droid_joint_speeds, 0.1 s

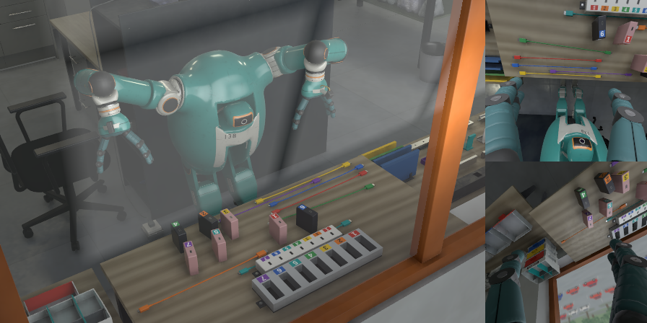R joints 2 120 25 73 116 -90 -63, 434 -554 343, 34 0 -94, 46 87 16, 126, tips 0 -75 146, 12 74 147, -12 74 147. L joints 120 43 -68 71 -72 109 -32, 501 76 314, 0 0 -100, 0 -100 0, 126, tips 0 75 145, 12 -74 147, -12 -74 147. Torso joints 467. Base. Camera 1777 -941 1233, -72 42 -55, 52 85 -4

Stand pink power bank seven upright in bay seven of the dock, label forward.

[-0.14, -0.58, 0.29, 0.19, -0.35, 0.20, 0.27, 0.00, 0.000, 0.000, 0.000, 0.000, 0.000, 0.000, 0.000, 0.000, 0.000, 0.00, 0.00, 0.00, 0.01, 0.00, 0.00, 0.00, 0.00, 0.000, 0.000, 0.000, 0.000, 0.000, 0.000, 0.000, 0.000, 0.000, 0.000, 0.000, 0.000, 0.00]
